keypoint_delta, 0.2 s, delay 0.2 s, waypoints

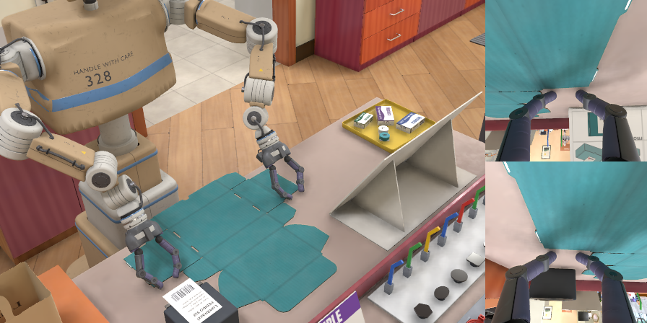R -236 1031 929, 43 78 -46, 73 0 68, 30, tips 0 -24 146, 0 23 146. L 93 1031 1234, 43 78 -46, 73 0 68, 30, tips 0 23 146, 0 -23 146. Base. Camera 1846, -3 60 80, 100 5 0

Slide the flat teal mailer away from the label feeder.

R470500533497500497504499504t500500500i500500500 L470501530498500498505501505t500500500i500500500 B500501500
